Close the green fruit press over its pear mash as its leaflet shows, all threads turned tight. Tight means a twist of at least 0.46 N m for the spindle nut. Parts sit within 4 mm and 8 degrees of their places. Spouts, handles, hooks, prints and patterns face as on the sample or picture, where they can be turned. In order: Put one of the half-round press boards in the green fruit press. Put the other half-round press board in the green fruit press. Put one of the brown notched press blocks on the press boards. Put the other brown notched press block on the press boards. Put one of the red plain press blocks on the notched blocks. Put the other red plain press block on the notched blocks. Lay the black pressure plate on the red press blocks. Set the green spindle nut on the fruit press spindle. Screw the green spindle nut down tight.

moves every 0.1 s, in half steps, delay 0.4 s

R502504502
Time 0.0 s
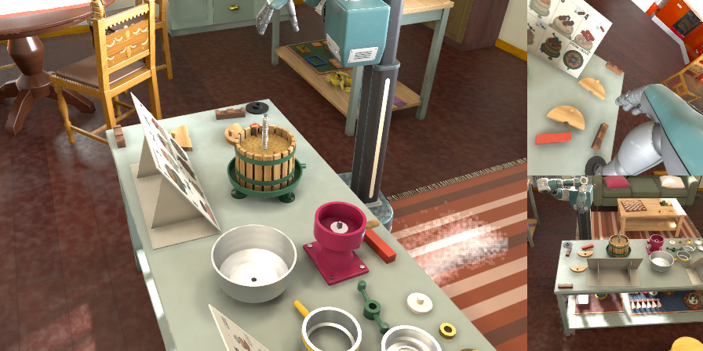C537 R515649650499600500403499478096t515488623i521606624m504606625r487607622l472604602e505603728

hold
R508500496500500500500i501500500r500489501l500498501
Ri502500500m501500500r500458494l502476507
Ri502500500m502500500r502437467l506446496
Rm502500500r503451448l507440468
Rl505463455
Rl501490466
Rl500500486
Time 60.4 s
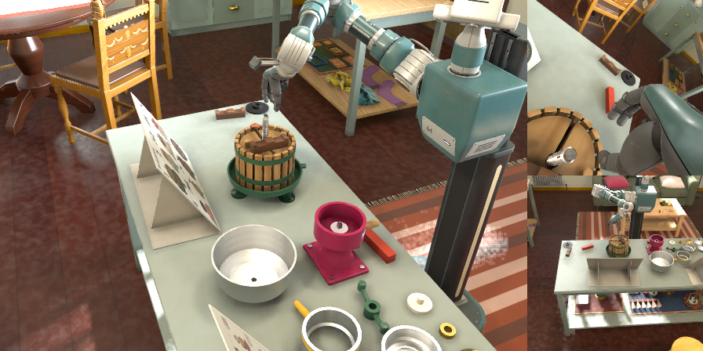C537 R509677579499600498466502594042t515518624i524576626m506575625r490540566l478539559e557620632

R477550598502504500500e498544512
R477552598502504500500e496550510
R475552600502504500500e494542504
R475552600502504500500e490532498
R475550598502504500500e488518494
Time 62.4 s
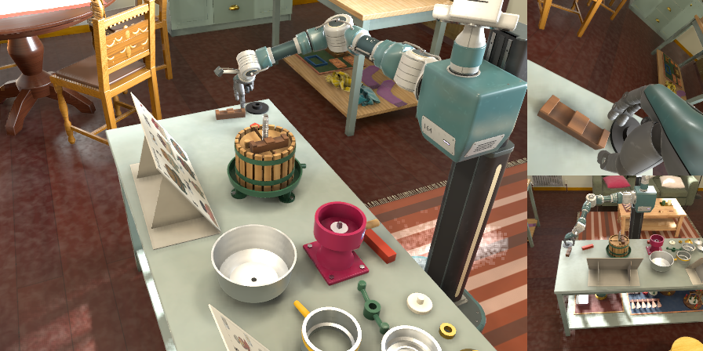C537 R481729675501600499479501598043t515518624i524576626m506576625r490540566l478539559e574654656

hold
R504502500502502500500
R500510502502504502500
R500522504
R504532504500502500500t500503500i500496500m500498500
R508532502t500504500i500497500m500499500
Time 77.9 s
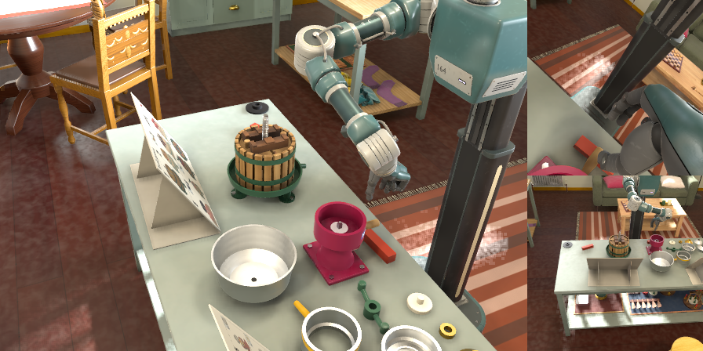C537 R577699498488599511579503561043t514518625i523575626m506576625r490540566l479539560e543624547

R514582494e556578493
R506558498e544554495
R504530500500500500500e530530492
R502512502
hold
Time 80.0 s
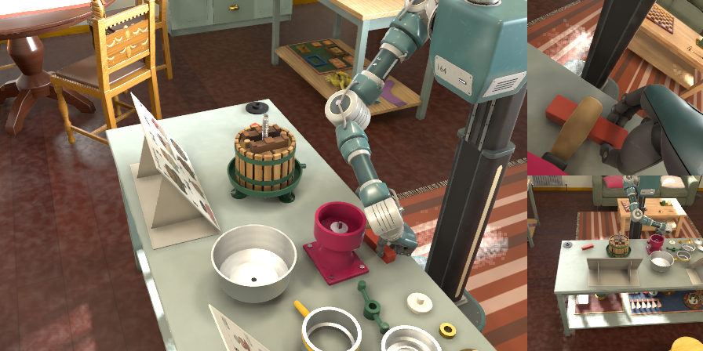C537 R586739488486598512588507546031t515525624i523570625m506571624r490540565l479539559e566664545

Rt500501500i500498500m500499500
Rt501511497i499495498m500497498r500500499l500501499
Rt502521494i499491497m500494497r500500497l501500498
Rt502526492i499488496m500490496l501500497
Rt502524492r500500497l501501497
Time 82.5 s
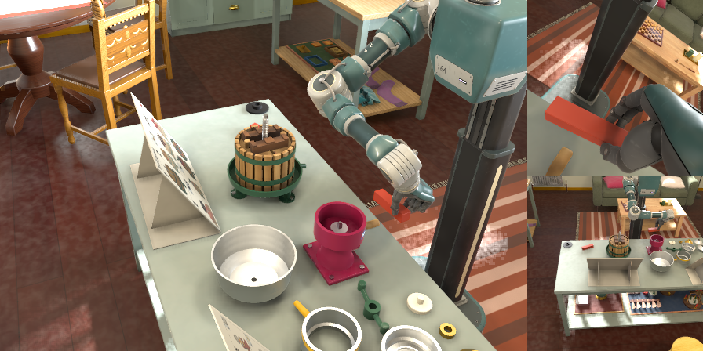C537 R588704493487598512589506545022t515528624i524566626m506566625r490543556l478542551e554652548

R413454555504502496500e467436550
R413452555504502498500e473430544
R415454555504502498500e480430538
R415454555504502498500e484426530
R415454555504504496500e490432522
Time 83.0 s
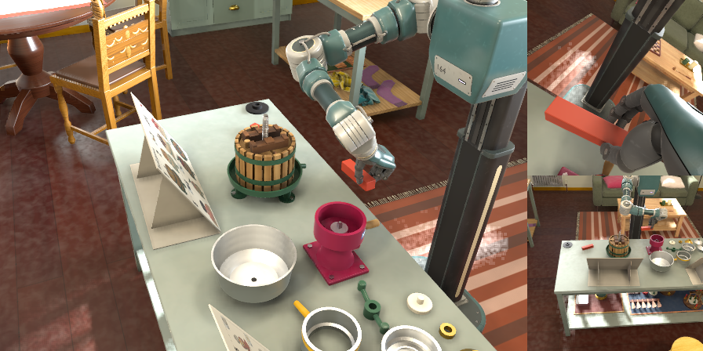C537 R567691508491599514590502544022t515528624i524566626m506566625r490543556l478542551e539635565

R413452555504504496500e494434514
R415452555504502496500
R417454557504500496500e502444496
R419456557504500496500e504442484
R419458557504500498500e502462476
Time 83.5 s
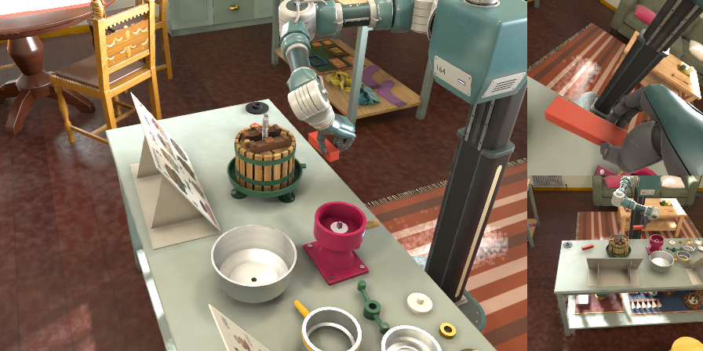C537 R547680521495599516591498542022t515528624i524566626m506566625r490543556l478542551e533615580

R423474559506498496500e500492466
R425490561506496494500e497508452
R431516557506494492500e495532440
R443546549506492492500
R468574536504490492500
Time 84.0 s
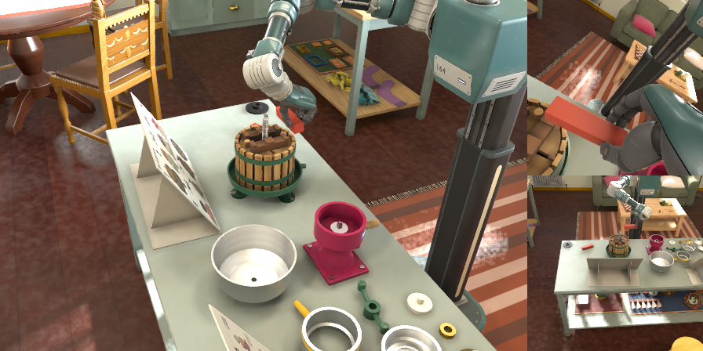C537 R522667537499598517592494539022t515528624i524566626m506566625r490543556l478542551e534597589

R496592520
R518588506502488494500
R532566498
R538540492
R544520491502484494500
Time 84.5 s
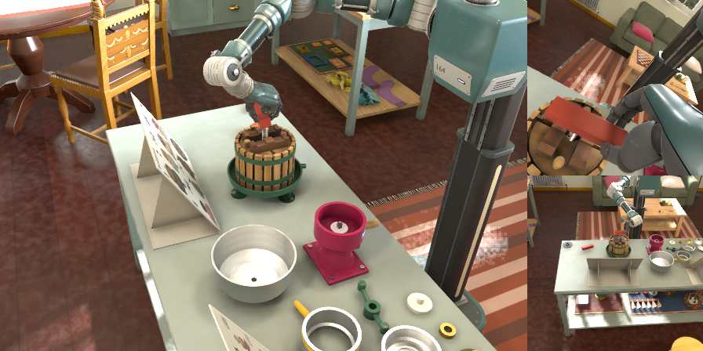C537 R502675550504598519592489538022t515528624i524566626m506566625r490543556l478542551e534600589

hold
hold
hold
hold
hold
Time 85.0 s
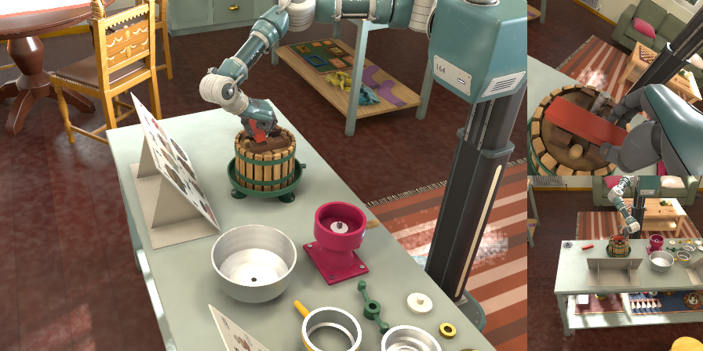C537 R499686552503598520592490537022t515528624i524566626m506566625r490543556l478542551e533608586

R546508491
R548510491
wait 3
R544508493
R546512493
R548514495
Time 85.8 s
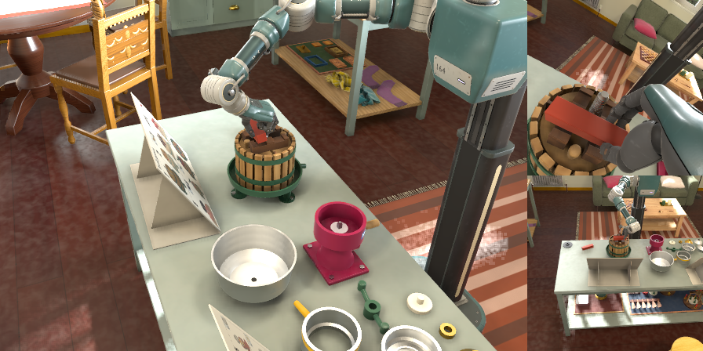C537 R500686551503598520592490537022t515528624i524566626m506566625r490543556l478542551e533608586

R550516495502484490500
R548516495
R546518493
R544516493502486492500t502522493m500490496
R542514491
R540512491
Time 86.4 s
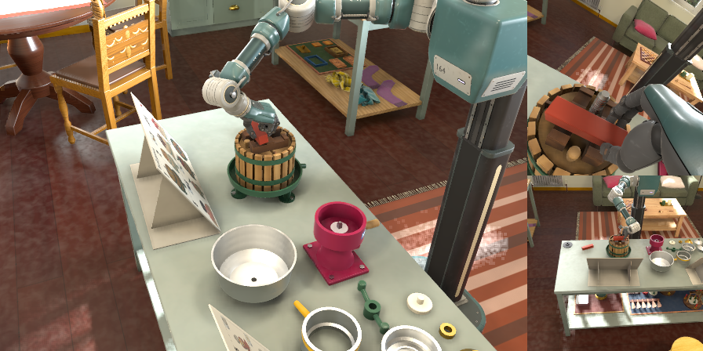C537 R501688552504598521592489538022t515528624i524566626m506566625r490543556l478542551e533608586

R540510491500484494500
R542508491500486496500
R542506493498486502500
R540506495494488508500
R540508499492490512500
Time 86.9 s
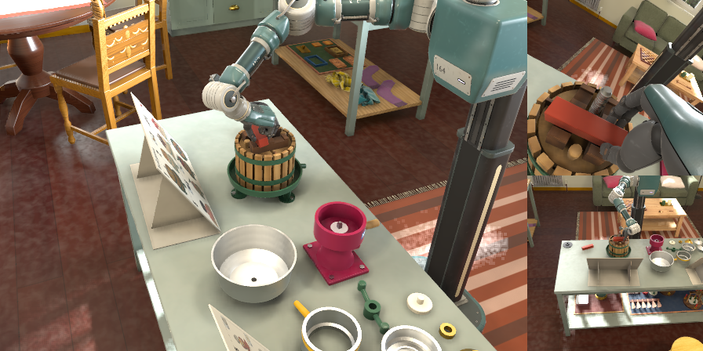C537 R501690552504598521592488537022t515528624i524566626m506566625r490543556l478542551e533610585

R540508501492492512500
R538508498494492510500
R534508496
R532510494498490500500
R526502494500492496500
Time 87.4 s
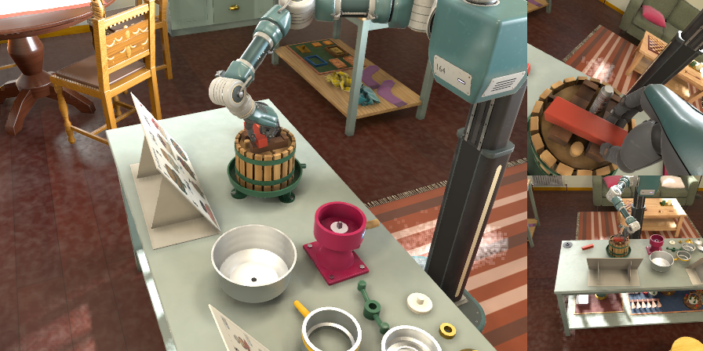C537 R501691552493598517593500537022t515528624i524566626m506566625r490543556l478542551e533608590

R526502496
hold
hold
R528502496
hold
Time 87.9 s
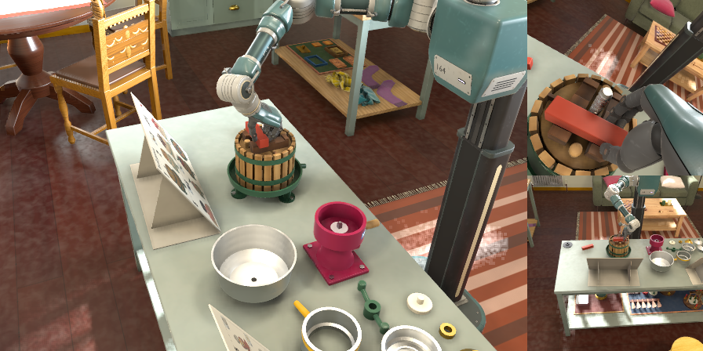C537 R502691552488598515592506538022t516528624i524565626m506566625r490543556l478542551e534606594

Rt501518495i499489497m499492498
R528504496500492498500t500507498i499496499m500497499
Rt500499500i500501500m501500500
Rt500499500i500501500m500501500
Rt500499500i500502500m500502500
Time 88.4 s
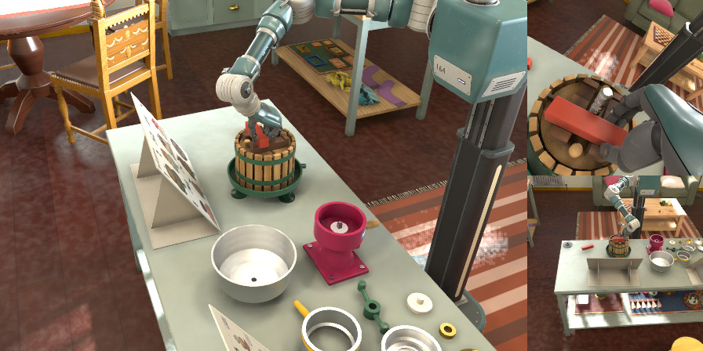C537 R502691552488598515593505537022t516528624i524565626m506566625r490543556l478542551e534606594

Rt500499500i500502500m500503500
Rt500497500i500504500m500504500
Rm500502500
Rr500499502l500499501
Rr500500504l501497503
R526500496r500499503l500499504
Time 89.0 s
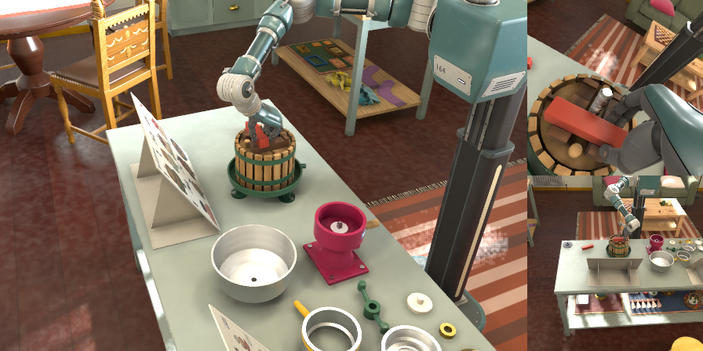C537 R502691552488598514592506538028t515525625i524568626m507569625r490543556l478542551e534606594

R526492496r500498506l500499503
R526480496r500498505l500501504
R524464496r500499505l501499504
R524450498t500499500i500501500m500502500r500500502l501499504
R524432510t500495500i500505500m500505500r500500502
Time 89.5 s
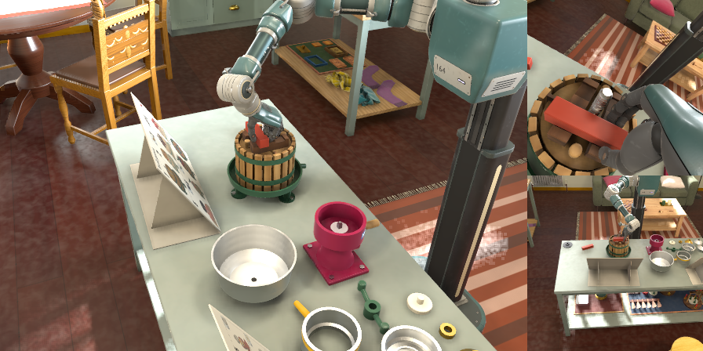C537 R502691552488598515592506538033t515523625i524571626m507571625r490542559l478540554e534606594

R524424528500490496500r500500501
R523440560500486494500
R525470588498482492500
R523504604498480490500
R521526606498482490500
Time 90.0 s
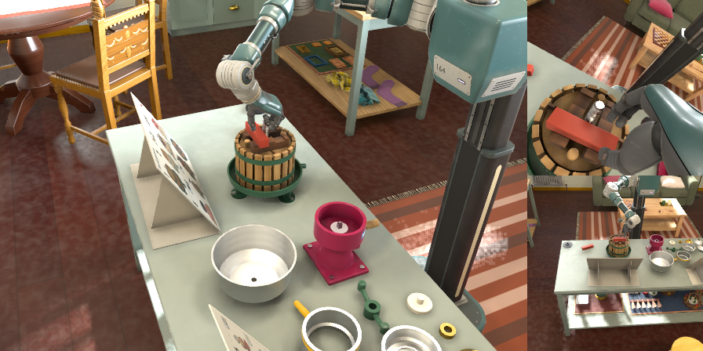C537 R502680553488598514592506538036t515521625i524573626m507573625r490540565l479539559e535600598

R517546600498484492500
R515556594498486494500e498534506
R513566590498486494500e494536496
R511570588498486494500e490536488
R509574586498488496500e490544488
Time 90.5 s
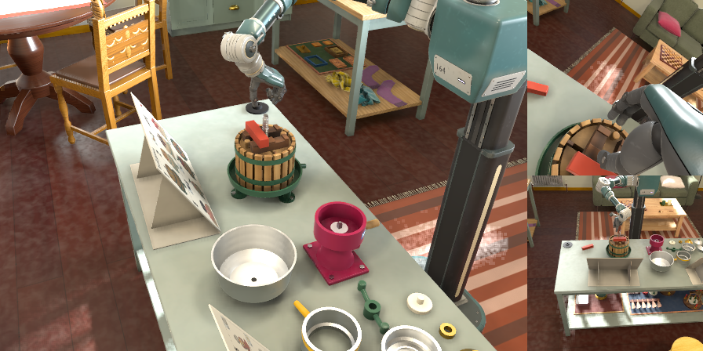C537 R504674575491599510588503548043t515518625i524576626m507576625r490540566l479539560e541597617

R509574584498488496500
R511576584498488496500e486556486
R511576582498490496500
R511578582498490496500e486564478
R509576582498488496500e484562474
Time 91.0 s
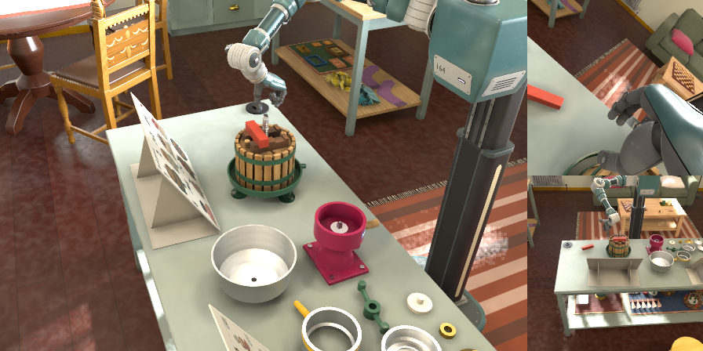C537 R506691597494600506582501558043t515518625i524576626m507576625r490540566l479539560e547603629

R511578582498488496500e484558470
R511576580496488498500
R511572572496490498500
R511566564498492498500
R507550540500494498500
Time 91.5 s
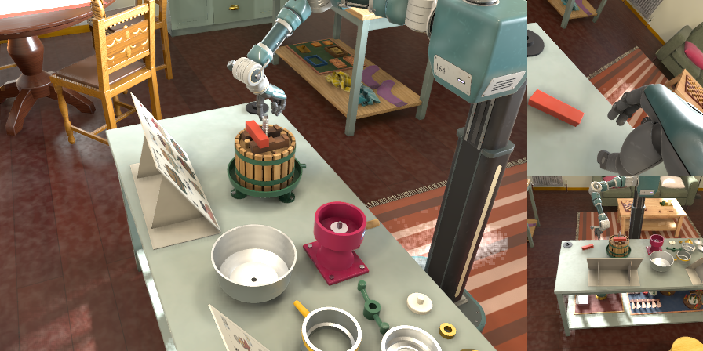C537 R508711617498600503576500565043t515518625i524576626m507576625r490540566l479539560e552614636

R506534518
R506516504
hold
hold
hold
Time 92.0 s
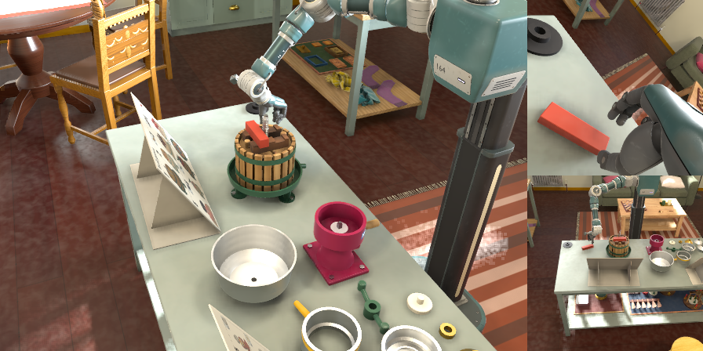C537 R509729634500600500570500571043t515518625i524576626m507576625r490540566l479539560e553622637

R502504504502502500500
R498512506502504500500
R498522506
R502530504500502500500t500503500i500496500m500497500
R506528502t500506499i500497499m500498499
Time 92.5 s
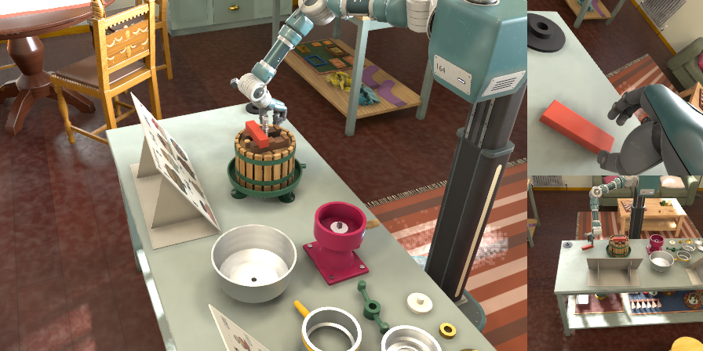C537 R509731634500600500570500571043t515518625i524576626m507576625r490540566l479539560e552623636

R508522500t501512498i499494499m499495499r500500498l500501498
Rt500502500i500498500m500499500r500500499l500501500
Rt500505500i500496500m500497500r500500499l500500499
R508496500t499495501i500501500m500501501r500500501l500500501
Rt499502500i500496500m500496500
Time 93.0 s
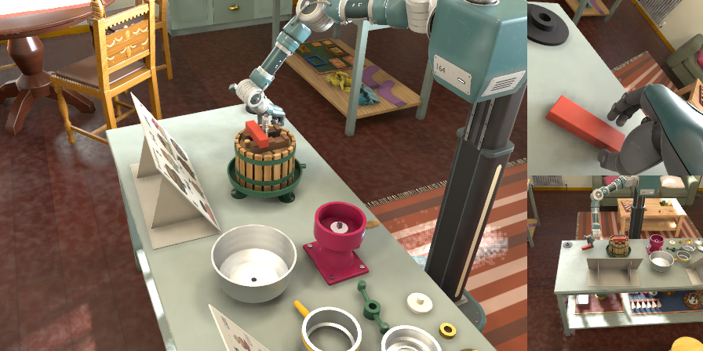C537 R508737635500600500572500570038t515521624i524573626m507574625r490540566l479539560e551628632

Rt500503500i500496500m500496500
Rt500504500m500495500
Rt500499500i500499500m500496500
Rt500503499i500498499m500499499
Rt501513497i499494499m500496498r500500498l501500498
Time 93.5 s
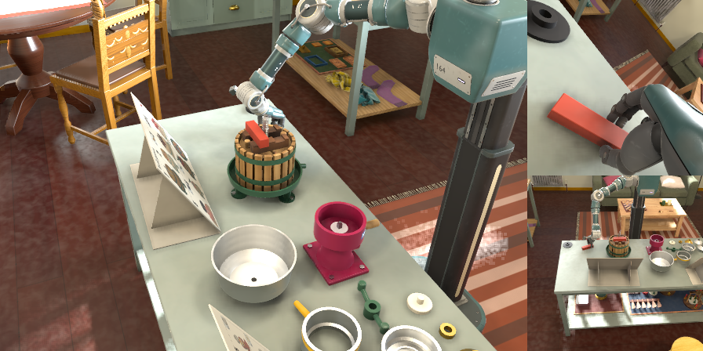C537 R508739635500600500572500569029t515525624i524569625m506570625r490540566l478539559e550629631

Rt502521494i499491498m500493497r500500497
Rt502522493i499489497m499491497r500500497l501500497
Rt502521493i499488496m499490496r500500497
Rm499489496r500500497l500500498
Rr500500497l500500498
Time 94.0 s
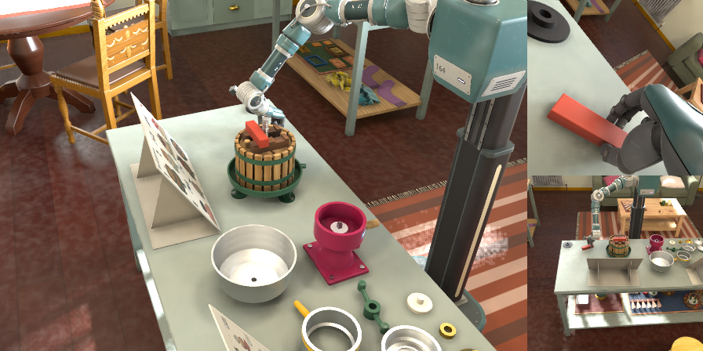C537 R508739635500600500572500569024t515528624i524566625m506567625r490540565l479539558e550629631

R508498498i498489497m500490497r500500497l500501498
hold
R508496498r500501497l500501498
R508486500
R508472500
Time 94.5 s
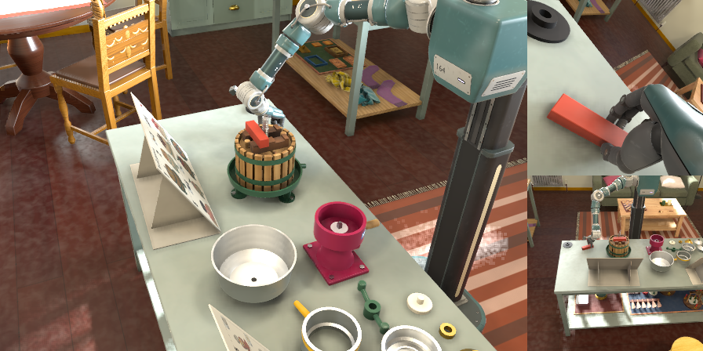C537 R508739635500600500572500569022t515528624i524566625m506566625r490540560l479540555e550629631

R508450492502500500500r500501499l500501498
R510432478500502502500
R513418458500506502500
R513414442500510504500r499501499
R513412434500510504500e472478470
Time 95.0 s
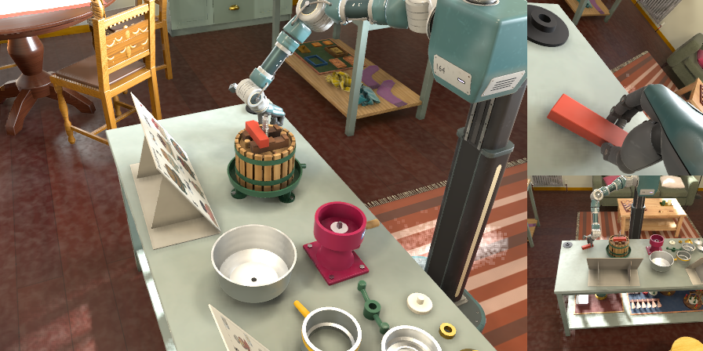C537 R508736635500600500572500569022t515529624i524566625m506567625r490541557l478541552e551627632

R513412434498510504500e474476470
R513412434498510504500e468482464
R513414432498512504500e468484462
R513416432498510504500e465484458
R513414432498510504500
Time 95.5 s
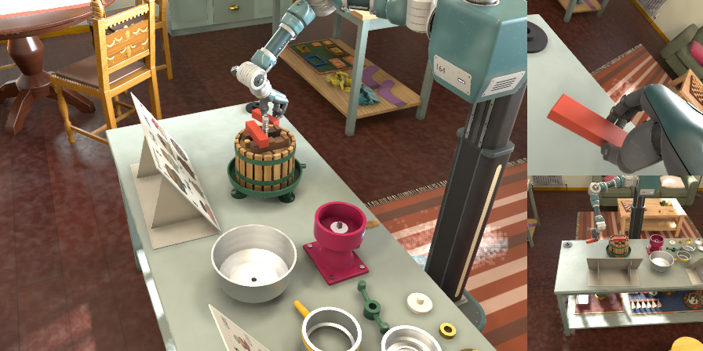C537 R509715621497600499576503565022t515529624i524566625m506567625r490542556l478542551e554617639

R515418428498512504500
R515422422498512504500
R515430416498512504500
R515438412496514504500
R517448406496514504500e443486419
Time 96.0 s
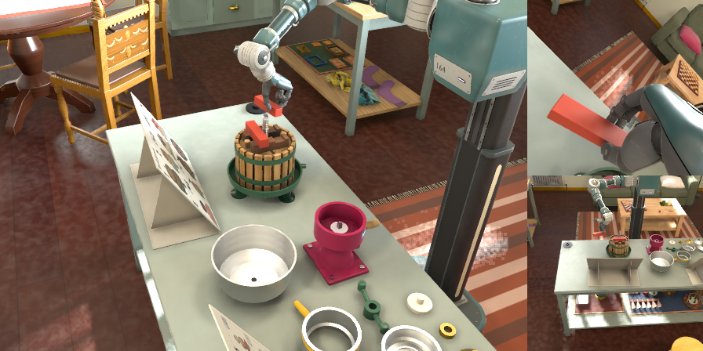C537 R511693604492600497581508558022t515529624i524566625m506567625r490542556l478542551e556609641

R517456402496514506500e441486411
R517472398496514506500e441490405
R517494400494514506500e443500401
R515530422496512504500
R511558448498508502500
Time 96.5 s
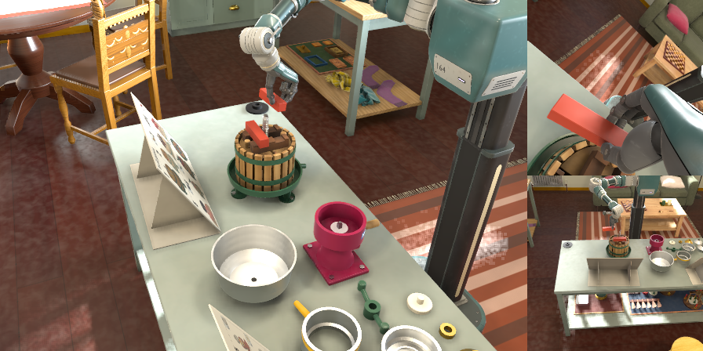C537 R514677581488599495587512548022t515529624i524566625m506567625r490542556l478542551e551605636

R508560476498504500500
R506542492
R506520500
R504506502500500502500
hold
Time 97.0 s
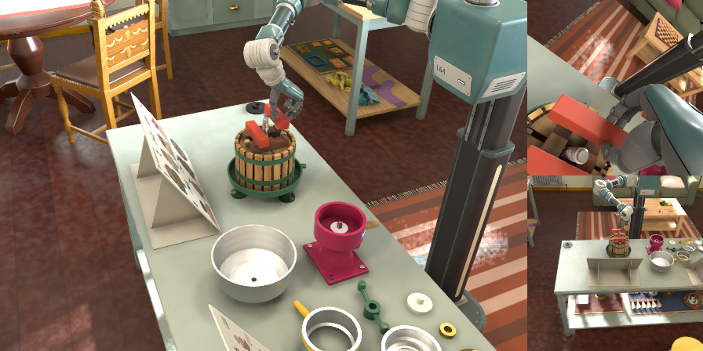C537 R516682561485599494591516538022t515529624i524566625m506567625r490542556l478542551e543604623

hold
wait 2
R502498502
hold
R502498502
hold
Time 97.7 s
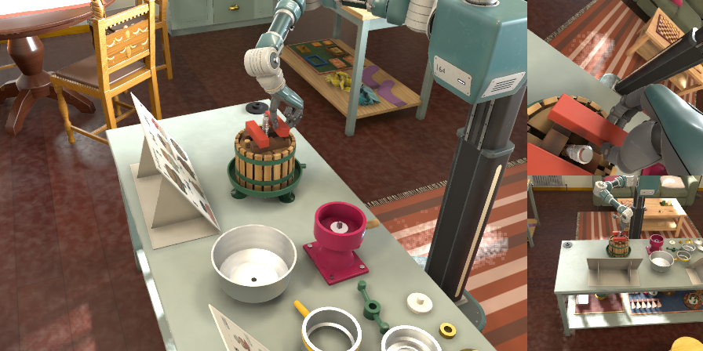C537 R516685561484598493591517538022t515529624i524566625m506567625r490542556l478542551e542606622

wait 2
R502504500502500498500
R498508498502502496500
R496510496504502496500
R498510494504502496500
R498508496504502496500
R500508498
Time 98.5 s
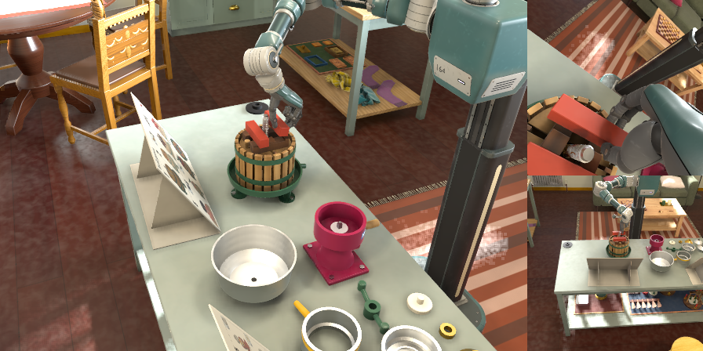C537 R516685561484598493591517538022t515529624i524566625m506567625r490542556l478542551e542606622

R502510500
R506510502
R506508502
R508504502
R508504502
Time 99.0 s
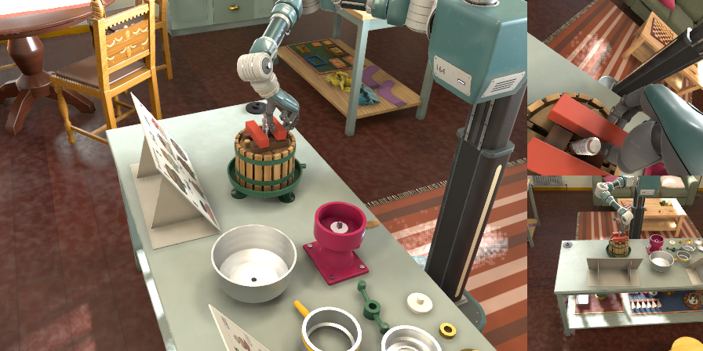C537 R514687560488599496592513536022t515529624i524566625m506567625r490542556l478542551e541608618

R506502502502500496500
R504502502504500492500
R504502498506498486500
R502502498508498482500
R502502496508498482500
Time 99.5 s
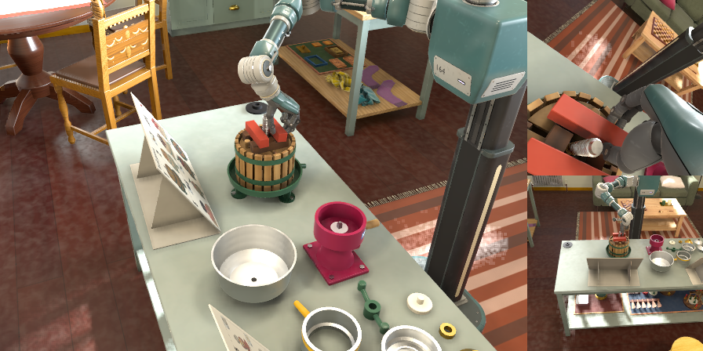C537 R514689560488599496592513536022t515529624i524566625m506567625r490542556l478542551e541609618

R504502496508498484500
R508504496506498490500
R512506496
R514506498
R514506498500496498500
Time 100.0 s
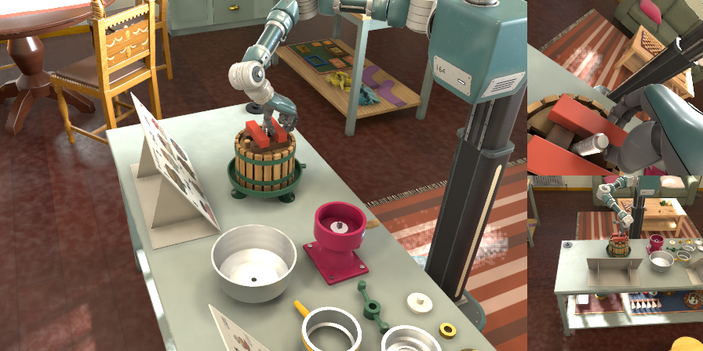C537 R514690560499600499593501537022t515529624i524566625m506567625r490542556l478542551e538610613

R514500498500496500500
hold
hold
R514500498500496498500
hold
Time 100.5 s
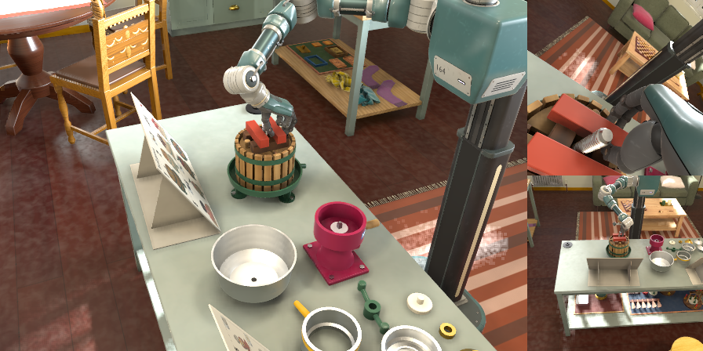C537 R513691559504600502593495536022t515529624i524566625m506567625r490542556l478542551e537612610

R514500498
Rt502514496i499491498m499492497
R514500498500496498500t501504499i500497499m500498499
Rt500499500i500501500m500501500
Rt500499500i500502500m500502500
Rt500499500i500502500m500502500
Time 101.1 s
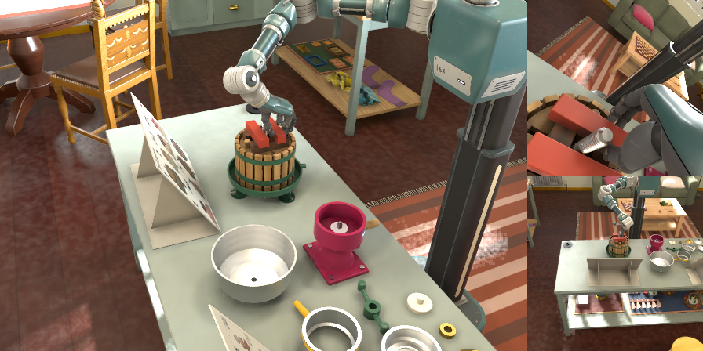C537 R513690559504600502593495536022t515529624i524566625m506567625r490542556l478542551e537612610

Rt500498500i500502500m500502500
Rt500498500i500502500m500502500
Rt500497500m500501500r500499502l500499501
R514498498r501497503
R514488498r500499505l501498505
